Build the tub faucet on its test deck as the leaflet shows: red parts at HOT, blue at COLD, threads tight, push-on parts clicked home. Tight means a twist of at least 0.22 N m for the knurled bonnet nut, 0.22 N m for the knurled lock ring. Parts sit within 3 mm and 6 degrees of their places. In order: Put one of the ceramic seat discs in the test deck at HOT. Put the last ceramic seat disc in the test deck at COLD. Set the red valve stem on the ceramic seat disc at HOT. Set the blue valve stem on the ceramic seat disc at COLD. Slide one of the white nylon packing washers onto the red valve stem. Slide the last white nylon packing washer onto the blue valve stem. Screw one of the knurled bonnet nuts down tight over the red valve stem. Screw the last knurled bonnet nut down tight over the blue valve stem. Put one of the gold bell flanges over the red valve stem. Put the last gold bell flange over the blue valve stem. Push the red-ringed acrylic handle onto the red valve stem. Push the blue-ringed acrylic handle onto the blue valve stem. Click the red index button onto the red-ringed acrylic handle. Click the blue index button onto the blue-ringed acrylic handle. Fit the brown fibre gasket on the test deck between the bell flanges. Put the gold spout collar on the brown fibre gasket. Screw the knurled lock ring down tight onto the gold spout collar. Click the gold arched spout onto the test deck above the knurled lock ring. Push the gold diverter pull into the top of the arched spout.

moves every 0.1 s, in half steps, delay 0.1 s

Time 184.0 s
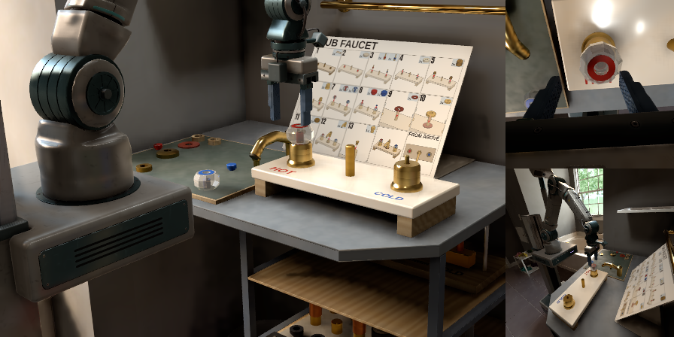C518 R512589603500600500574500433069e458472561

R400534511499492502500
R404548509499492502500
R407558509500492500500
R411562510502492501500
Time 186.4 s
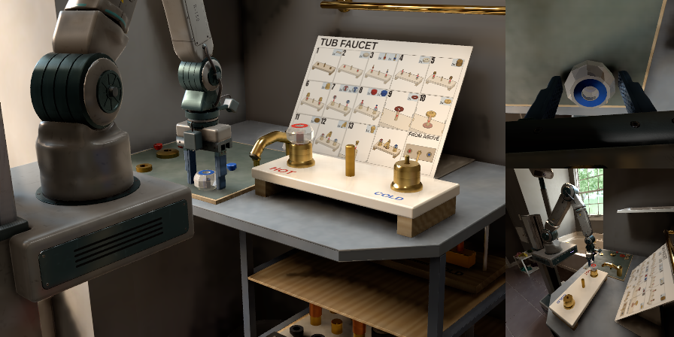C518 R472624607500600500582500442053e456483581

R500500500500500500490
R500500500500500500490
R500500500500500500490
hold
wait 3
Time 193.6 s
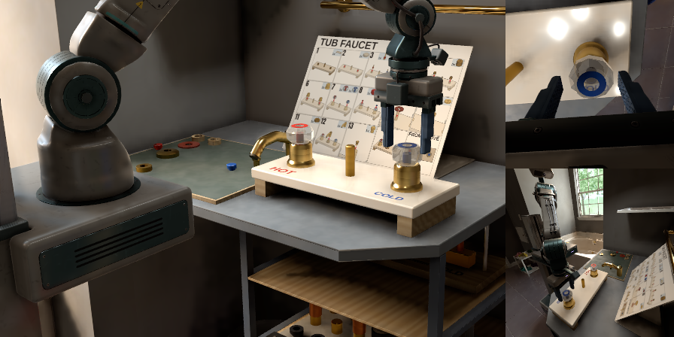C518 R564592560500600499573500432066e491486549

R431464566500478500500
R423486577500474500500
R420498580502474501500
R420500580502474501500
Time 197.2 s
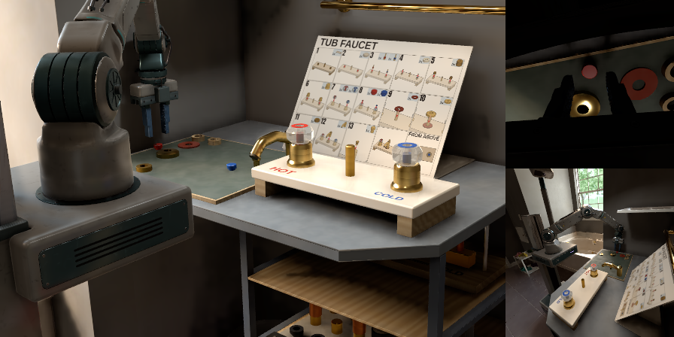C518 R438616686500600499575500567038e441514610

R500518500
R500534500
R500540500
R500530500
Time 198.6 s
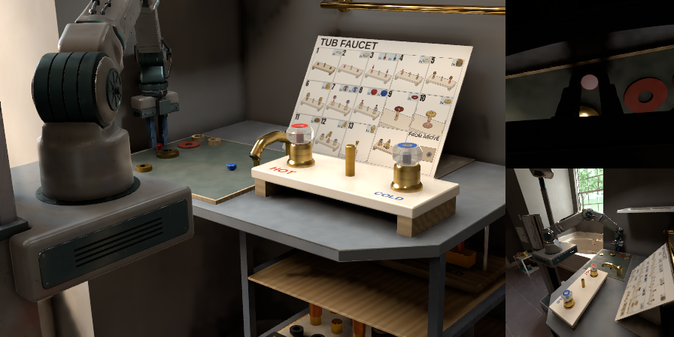C518 R438624686500600500574500567020e441519612

R519456479500508500500
R542448459503514500500
R562460437500522500500
R573466425500526500500e527430452
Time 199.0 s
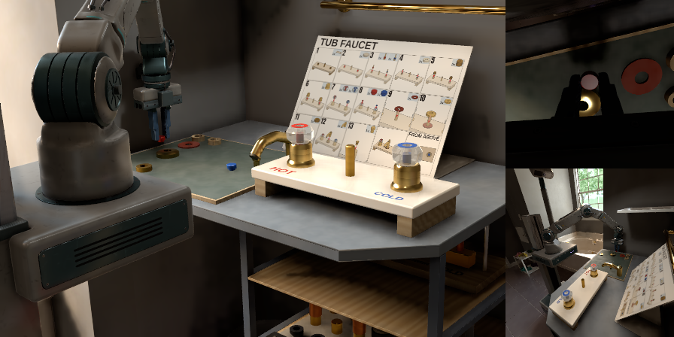C518 R443616681500600501579499562020e445507605

R576466422499526502500e525434451
R575466424500526500500e526440450
R575466424498526499500
R576466422498526499500
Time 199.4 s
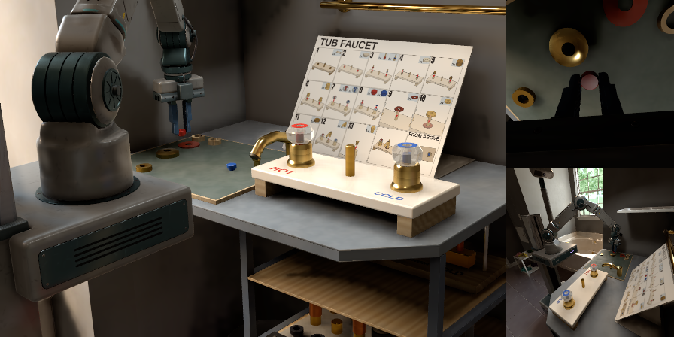C518 R458609665500600501589500546020e450494595

R576466422499526502500
R575466424499526502500
R575468424500526500500
R575466424498526499500
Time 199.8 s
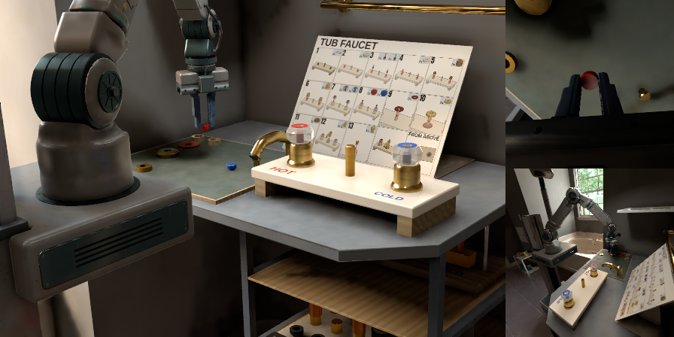C518 R474603649500600501596500528020e456485583

R574466424498526499500
R575466424500526500500
R575468424500526500500
R576466422500526500500
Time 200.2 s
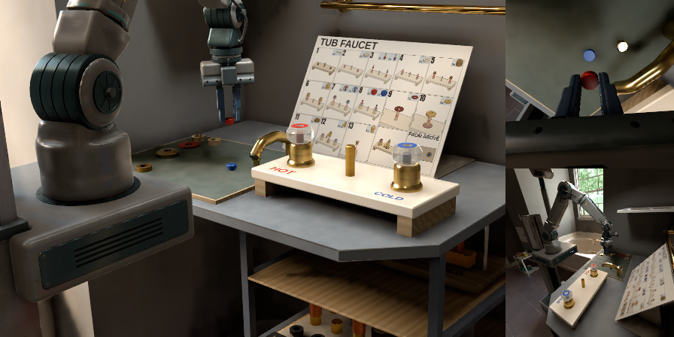C518 R489596633500600501599500510020e459478572

R575466424499526502500
R575466424499526502500
R575468424498526499500
R572468427498526499500
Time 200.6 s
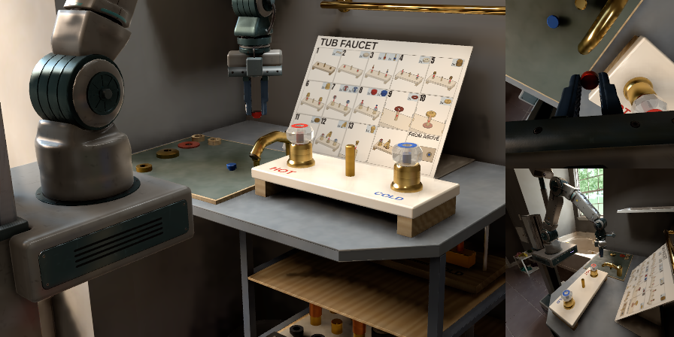C518 R504589618500600501600500492020e462474563

R566472432500524500500
R550488448500518500500
R533504465500510500500
R514508485
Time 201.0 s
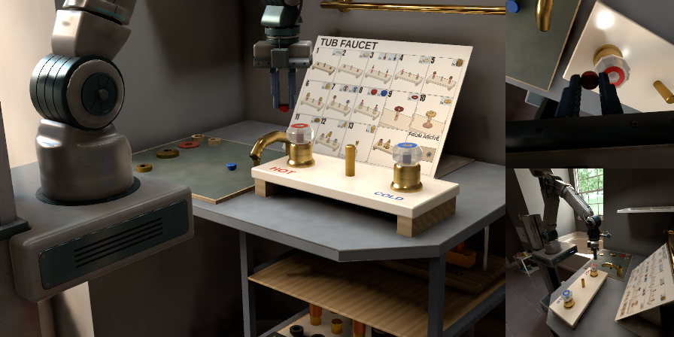C518 R516585605500600501597500477020e464473558

R505504496498502499500
hold
R500500500
R501500498
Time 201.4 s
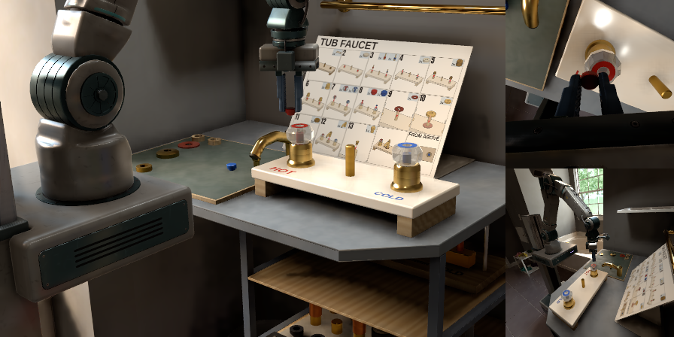C518 R517586604500600500597500476020e464473558

R512506491502500501500
R523514487
R525522487
R517524491
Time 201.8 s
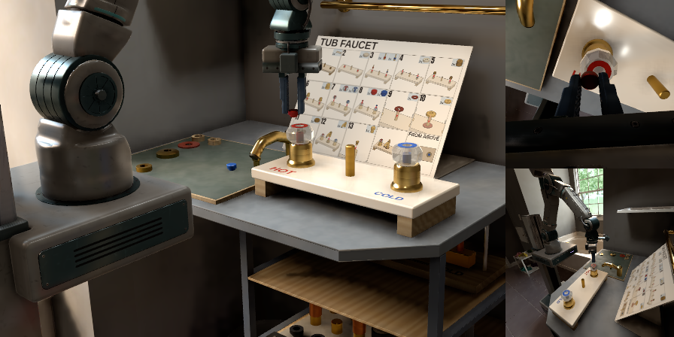C518 R520588602500600501597500476020e467474558

R508522496
R501516498
R500508500
R500504500
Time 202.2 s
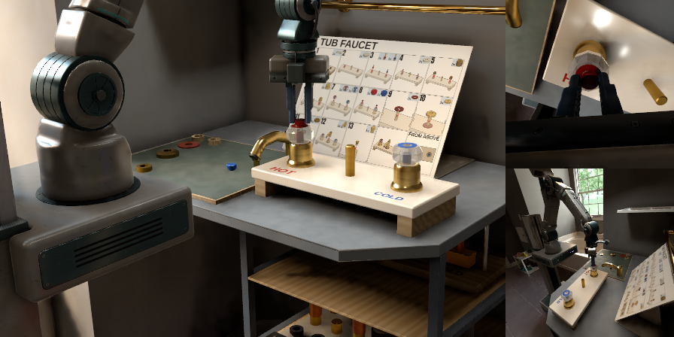C518 R521591601500600501597500476020e469475559

hold
hold
R500502500
R500506500
R500512500
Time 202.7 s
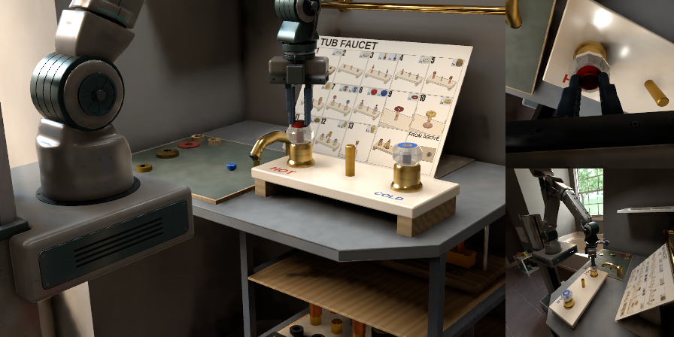C518 R521592601500600501597500476020e469476560

R501516498
R501518498
R503516500
R503510500
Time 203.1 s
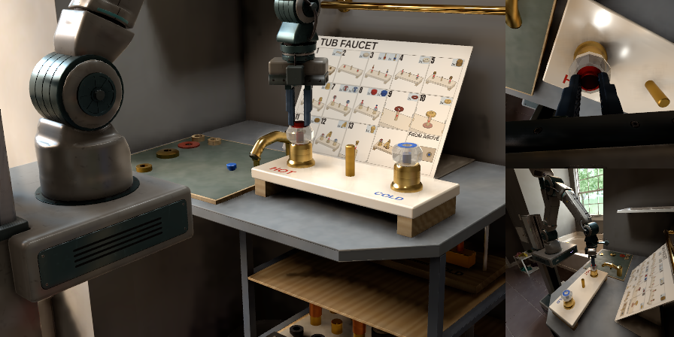C518 R521592601500600501597500476020e470476560

R503504500
R503500500
R503496500
hold
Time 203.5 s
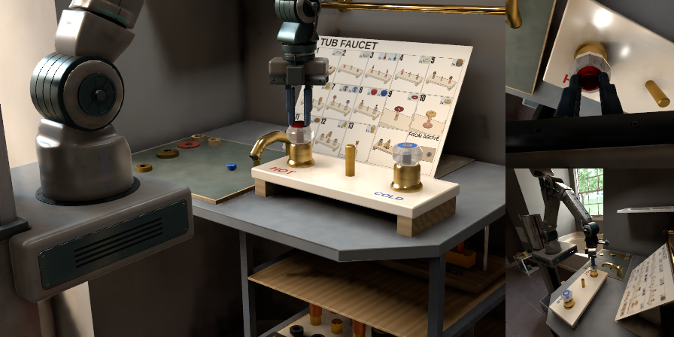C518 R521592601499600501597501476020e469476560

hold
R503498500
R503498500501500498515
hold
R500500500
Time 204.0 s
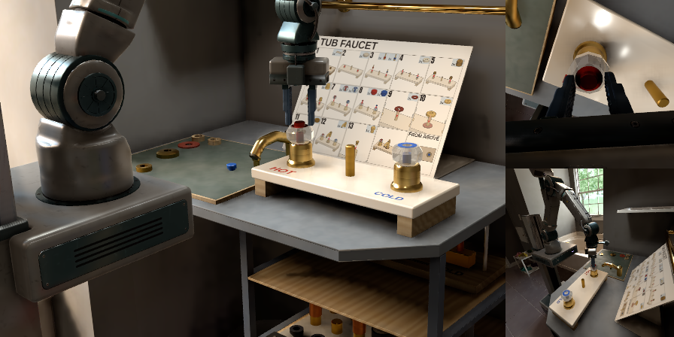C518 R522592601500600501597500476035e469476559

hold
hold
hold
R490484510500504500503
R473470525500508500500
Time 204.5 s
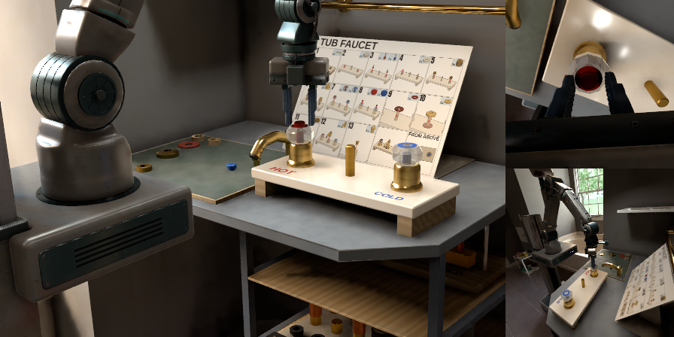C518 R521592601500600501597500475035e469475559

R450474548500514500500
R433492564498518499500
R424510575497520500500
R421520575499522502500
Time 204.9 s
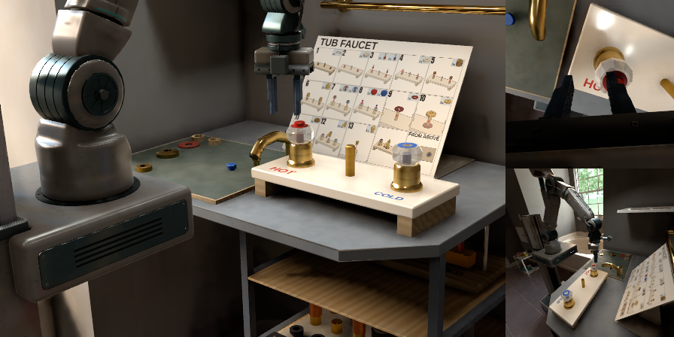C518 R511588612501600501594500465038e462474564

R424534572500522500500e471518554
R429546569500520500500e473524558
R434560565500518500500
R439570559500518500500
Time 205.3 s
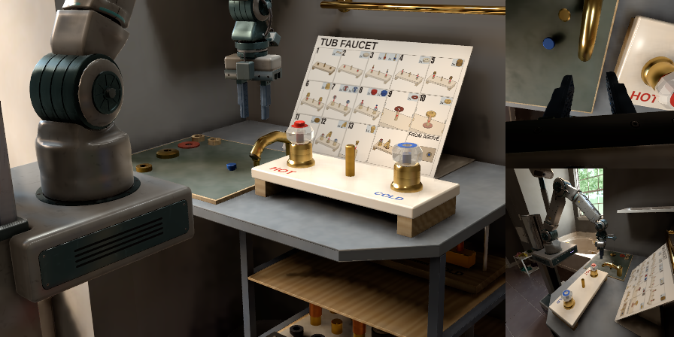C518 R495596627500600500588500452038e457479575

R448576551502516501500
R457576542502512501500
R476566524
R488550509500502500500
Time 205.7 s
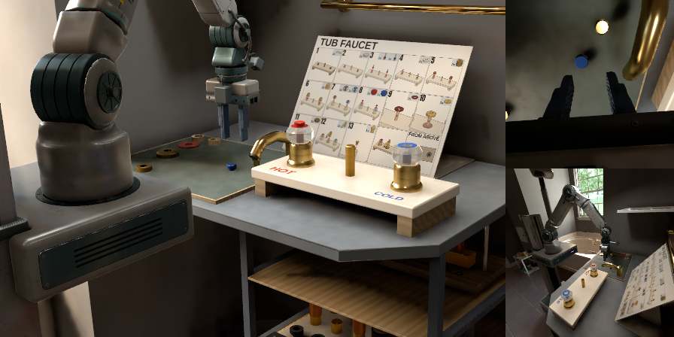C518 R486611636500600500582500443038e455488587

R497526500
R500510500
hold
hold
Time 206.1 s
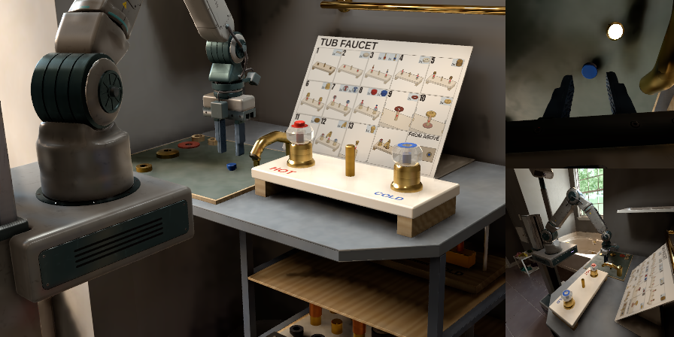C518 R485616637500600500582500443038e456490589

R500516500
R500534500
R500540500
R500532500
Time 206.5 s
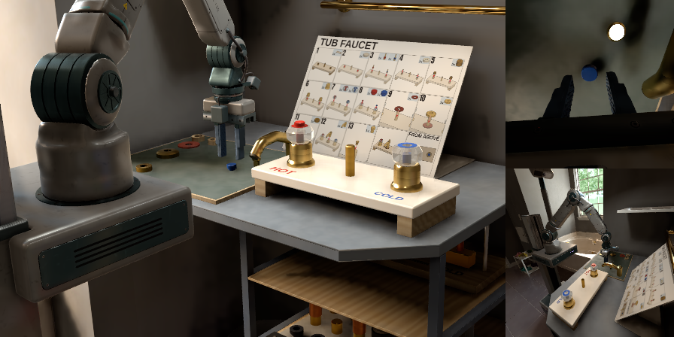C518 R485621637500600500582500443038e457493591

R500516500
R500506500
hold
R501500498500500500462
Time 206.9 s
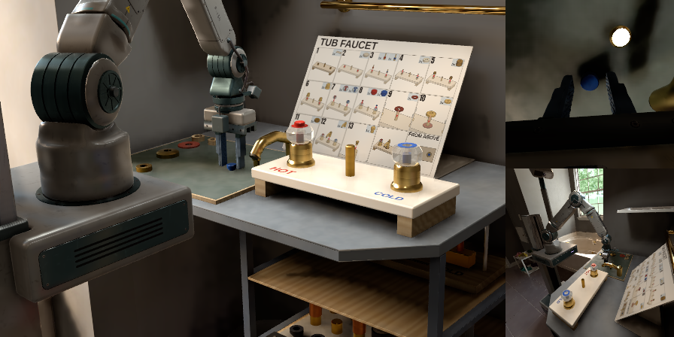C518 R485624637500600500582500443038e458494592

hold
hold
hold
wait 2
R501472498
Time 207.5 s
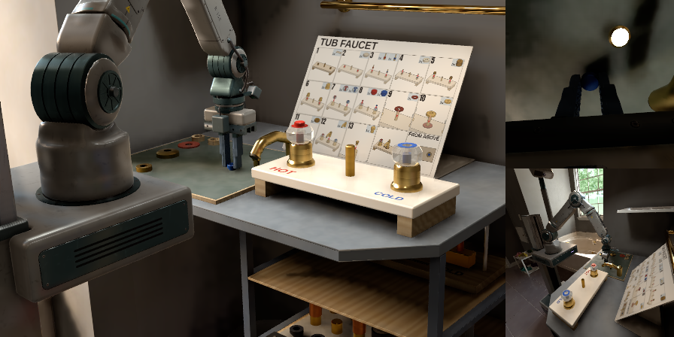C518 R485624637500600500582500443020e458494592

R505444494
R524424476500502500500
R544422456500504500500
R561426444500504500500
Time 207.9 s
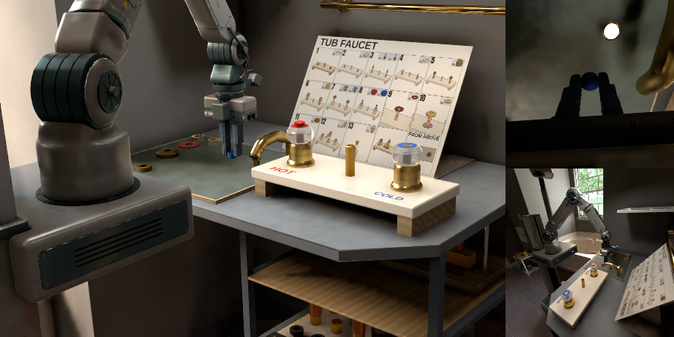C518 R488613634500600500582500442020e457486584

R568432439500504500500
R569438434
R570440436500504500500
R572440434500504500500
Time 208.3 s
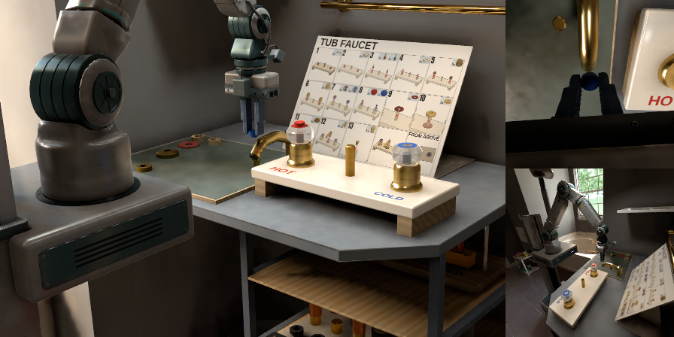C518 R502599621500600500580500440020e461478571

R572442434500504500500
R574446431499504502500
R575452429497506500500
R578460429
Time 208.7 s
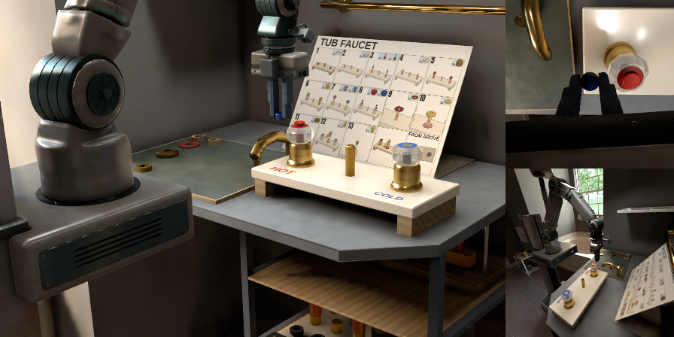C518 R516587607500600500578501438020e464474562

R578468426500504500500
R582476424500504500500
R583484423500506500500
R583494423500506500500
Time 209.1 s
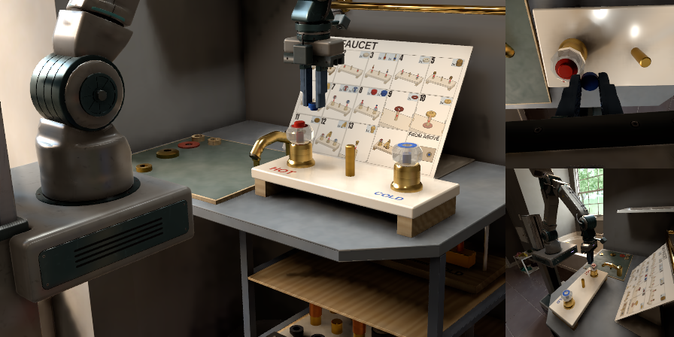C518 R532581592500600500576500435020e469474556

R583502423
R583506423498504499500
R583508423498506499500
R580510426
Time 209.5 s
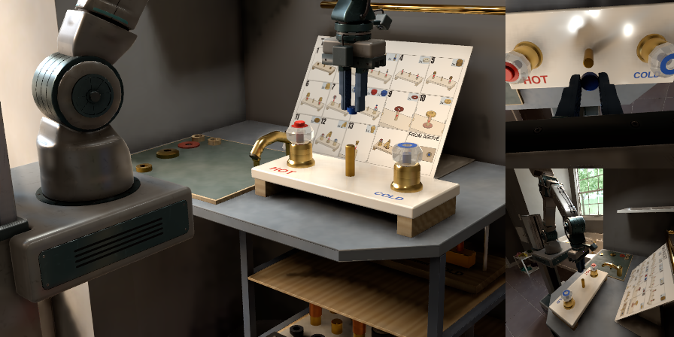C518 R549581576500600500574500433020e479478552

R574512431501504498500e547528488
R555516449501504498500
R533520467
R514514485
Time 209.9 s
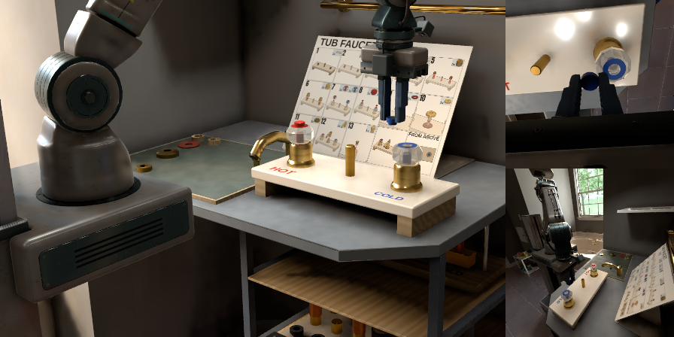C518 R562584564500600500572500430020e487483550

R505506496
hold
R500500500
R502502497
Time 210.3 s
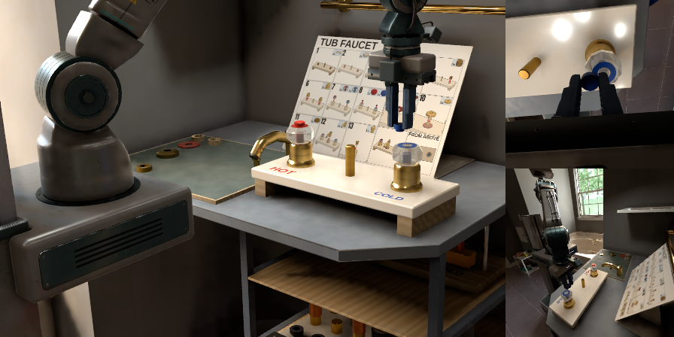C518 R564586563500600500572500430020e488484550

R507506488
R513514480
R514522478
R509524485
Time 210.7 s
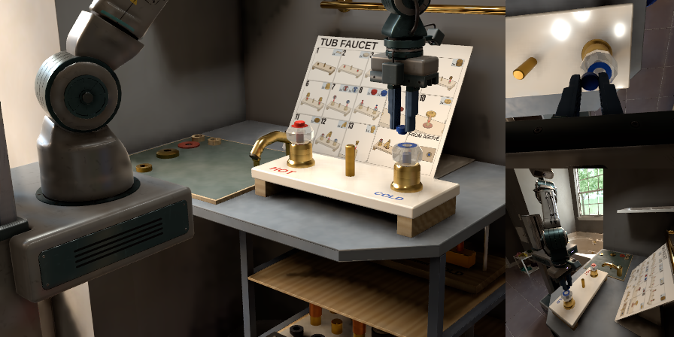C518 R565587560500600500572500430020e490485549

R503522492
R500516497
R500510500
hold
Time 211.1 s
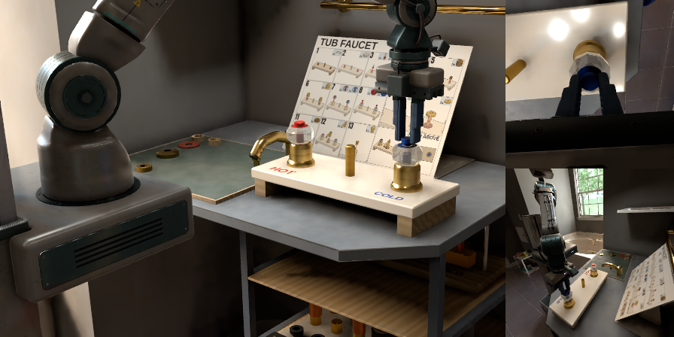C518 R566592558500600500572500430020e492487549

hold
R500498500
hold
R500502500
R500506500
R500512500
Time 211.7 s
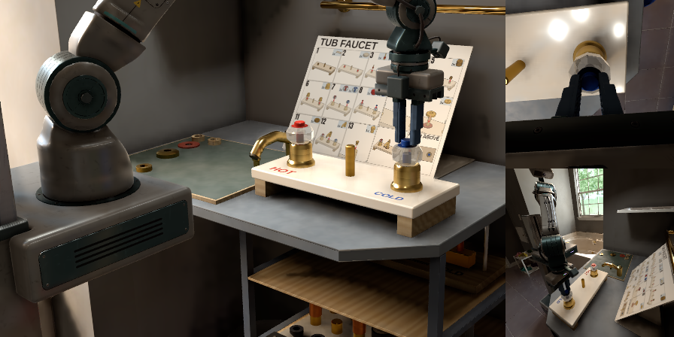C518 R566592558500600500572500430020e492487549

R500516500
R500516500
hold
R500508500
R500504500
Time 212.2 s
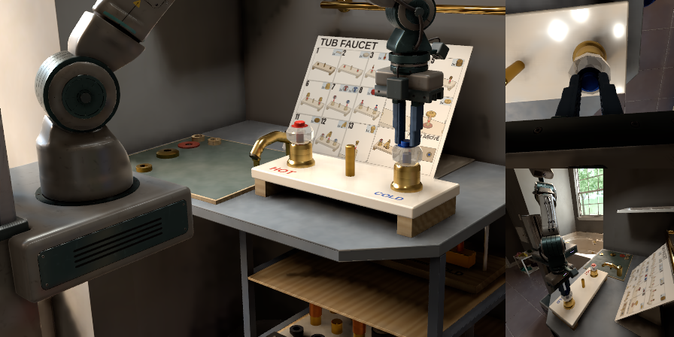C518 R566592558500600500572500430020e492487549

R500498500
R500496500
R500494500
hold
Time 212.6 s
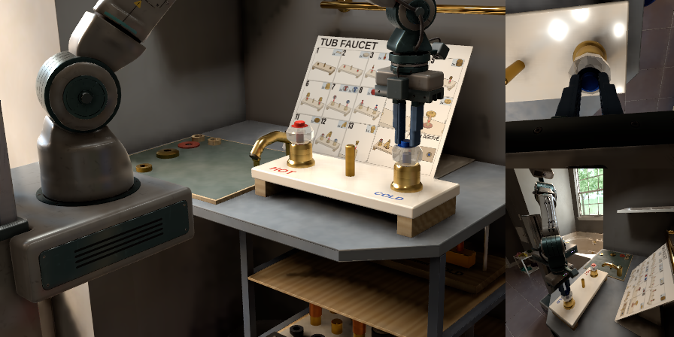C518 R566592558500600500572500430020e492487549

hold
R500496500
R500498500500500500515
R500500500
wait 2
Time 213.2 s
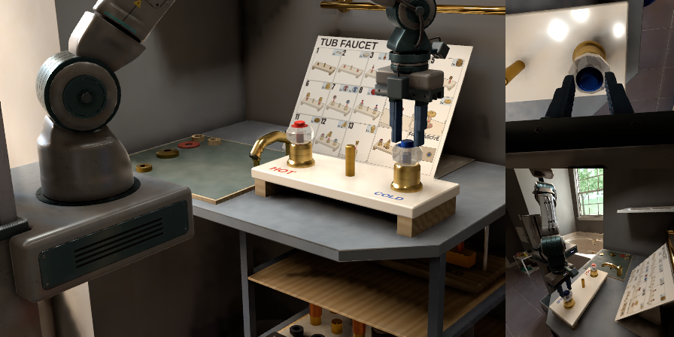C518 R566592558500600500572500430035e492487549

hold
R500500500
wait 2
R485482509500500500537
R468464518500498500500
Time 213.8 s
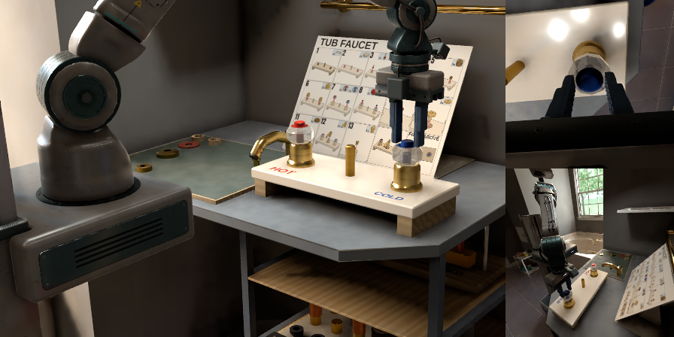C518 R566592558500600500572500430035e491486549

R440458535501496498500
R418468547500494500500
R406474556500494500500
R403474559500494500500
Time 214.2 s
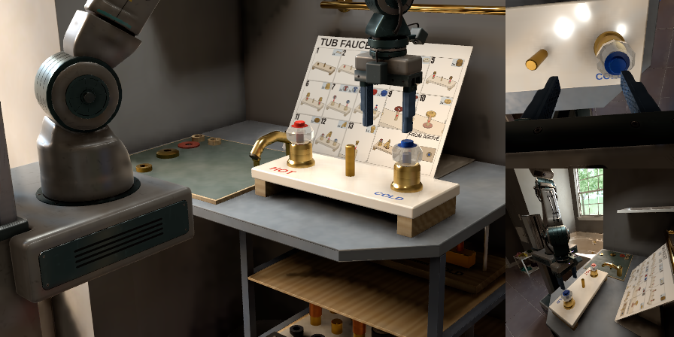C518 R553585566500600500574500433072e479477550

R405476560499494502500
R407482564499494502500
R412488571
R415494573502494501500
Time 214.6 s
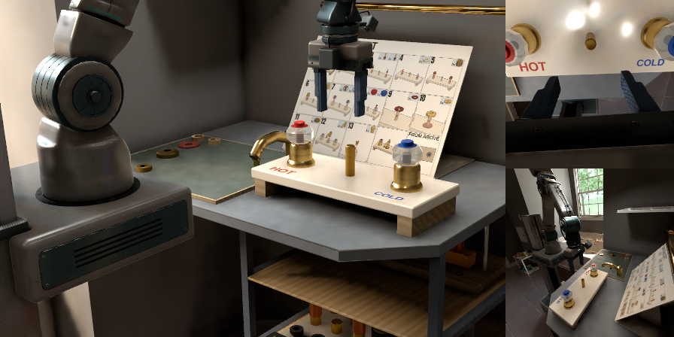C518 R534581579501600500576499436072e466471551

R417500577502494501500
R421506583499494502500
R425514586499494502500
R431520588500494500500
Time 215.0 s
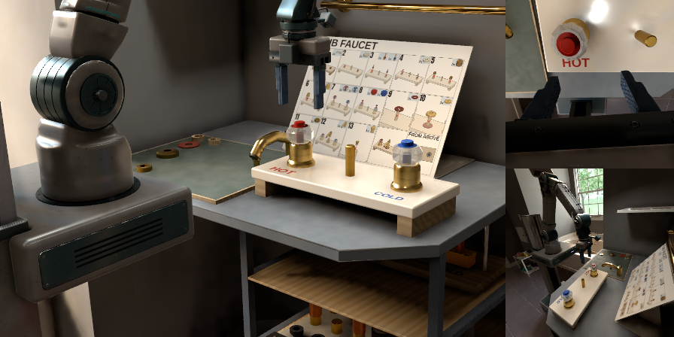C518 R517581595500600500579500438072e459470555

R436526589502494501500
R439528592502494501500
R440532593500494500500
R440532593500494500500
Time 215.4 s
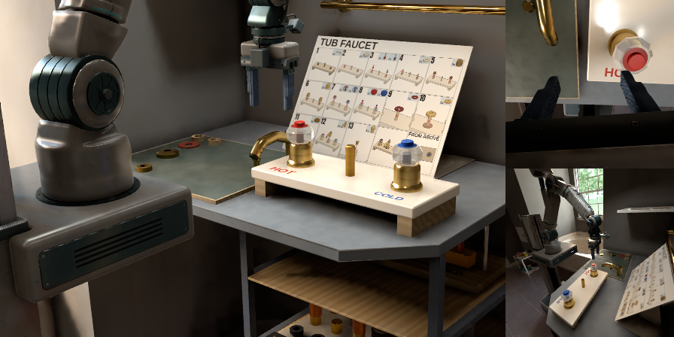C518 R505586614500600500581500442072e458473564

R440532593500494500500
R443532593
R443534593502494501500
R442532594502494501500
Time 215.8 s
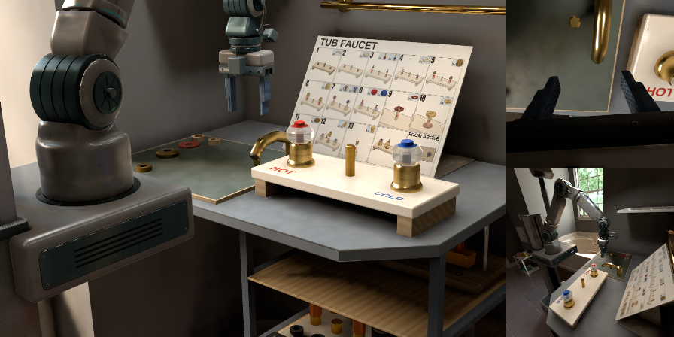C518 R493593633500600499583500445072e456480577

R443532593501494498500
R443532593501494498500
R442534591500494500500e474548563
R442532591502494501500
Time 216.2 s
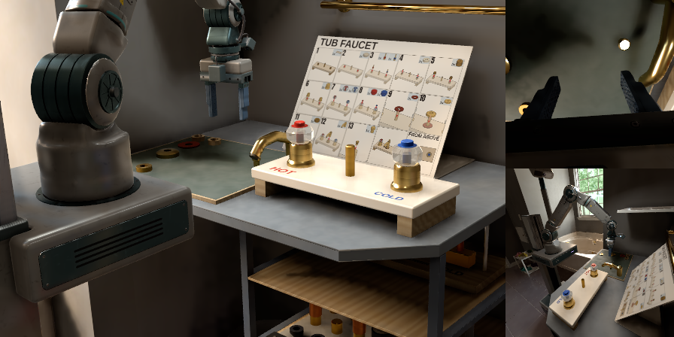C518 R481600652500600500586500449072e452489590

R440532593
R443532593502496501500
R443532593500494500500
R443532593500494500500
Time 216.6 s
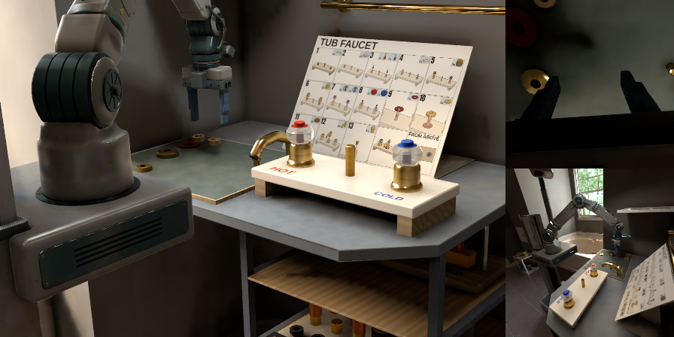C518 R469606671500600500587500451072e447502602

R443532590501494498500
R449532582503494500500
R463532560
R479530537
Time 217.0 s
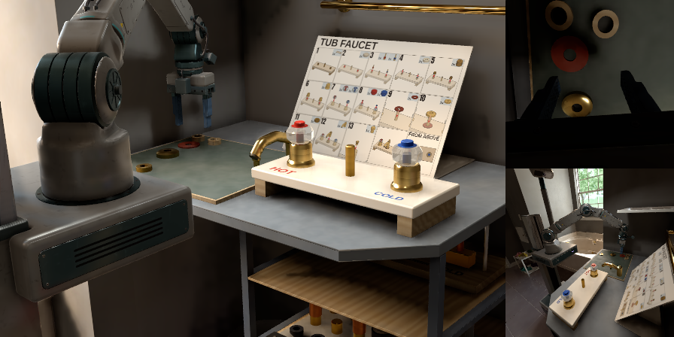C518 R458613689500600500589500455072e443518611

R491518515
R495506506
hold
hold
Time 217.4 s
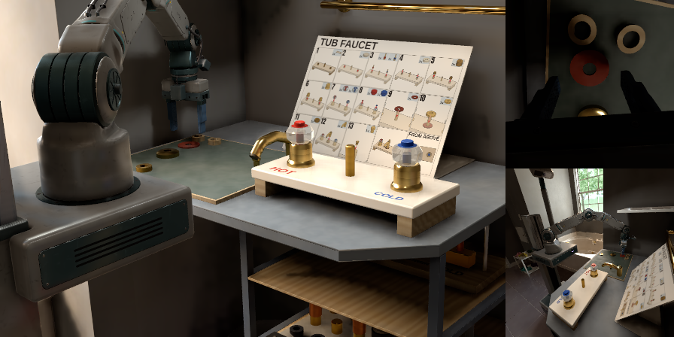C518 R456616692500600500589500455072e442521613

R500520500
R500538500
R500544500
R502534501
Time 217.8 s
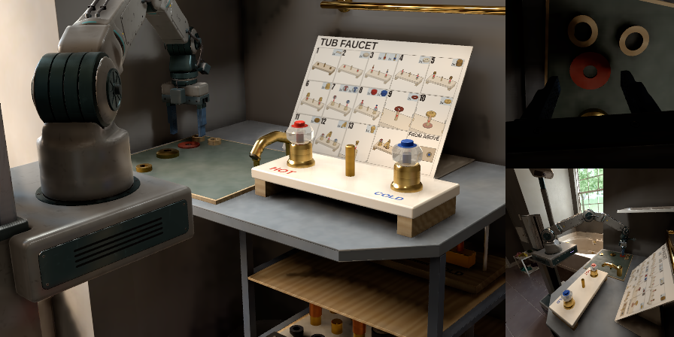C518 R456621692500600500589500455072e442525614

R500522500
R500512500
R500504500
hold
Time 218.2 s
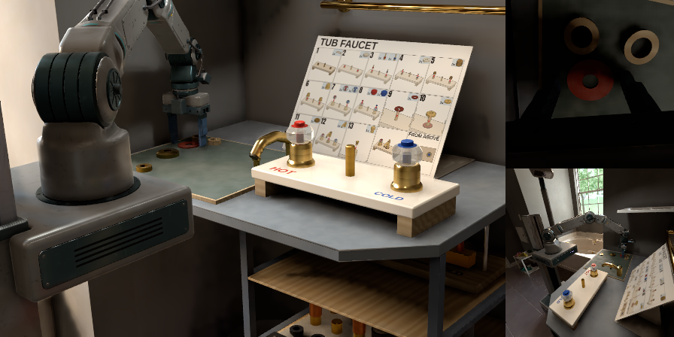C518 R456625693500600500589500455072e442527615

R501500498500500500460
R500500500500500500460
R500500500500500500460
R500500500500500500490
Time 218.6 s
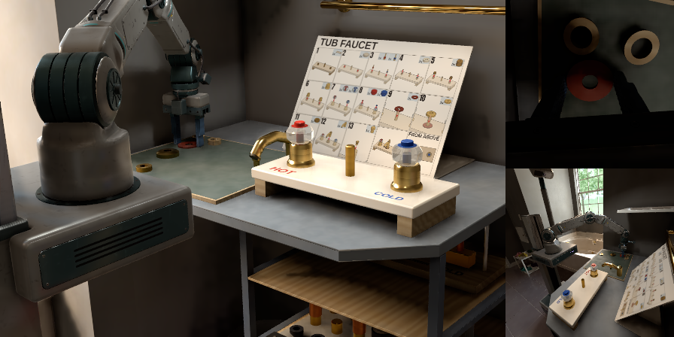C518 R456625692500600500589500455054e443527615

R500498500500500500490
R500498500500500500490
hold
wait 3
R506478489
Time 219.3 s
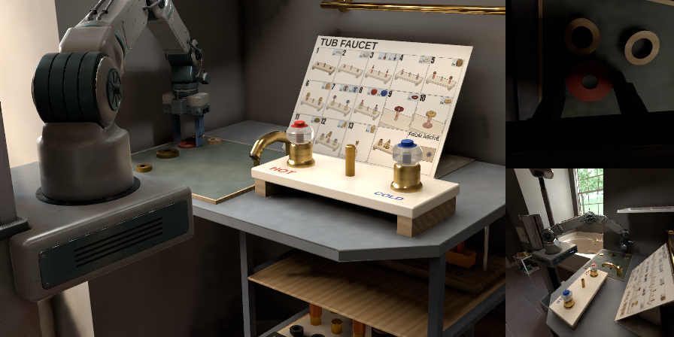C518 R456625693500600500589500455054e442527615

R514454475
R529442449500504500500
R543450425500506500500
R552456411499506502500
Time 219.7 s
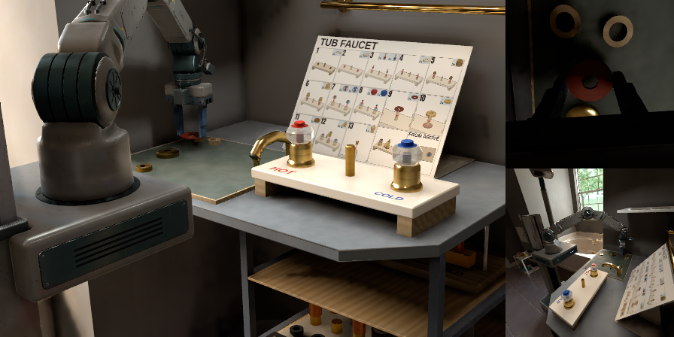C518 R461616683500600501588500453054e445512608

R552456406497506500500
R552456406498506499500
R551456408498506499500
R553456409500506500500
